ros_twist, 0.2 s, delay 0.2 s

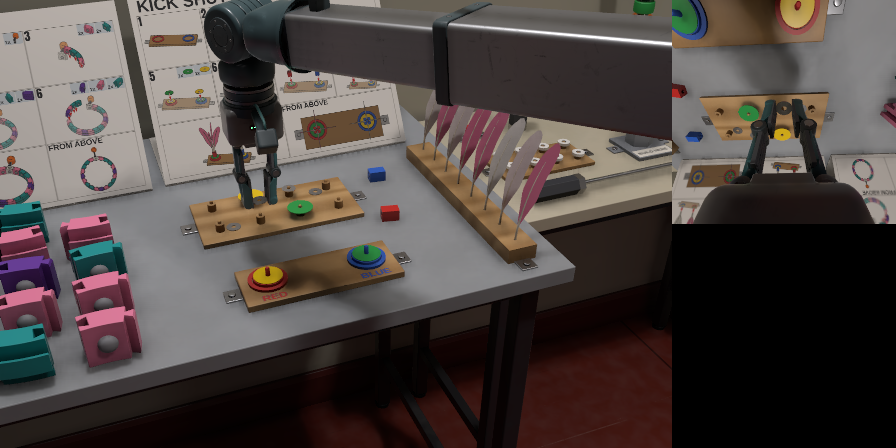R 794 425 81, 0 0 -100, 0 100 0, 20. Base. Camera -84 603 585, 81 -26 -53, -33 -94 -3

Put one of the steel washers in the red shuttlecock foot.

twist: {linear: {x: -0.136, y: 0.028, z: -0.052}, angular: {x: 0.00, y: 0.00, z: 0.00}}
gripper: {position: 0.017}
cmd_vel: {linear: {x: 0.000, y: 0.000}, angular: {z: 0.00}}
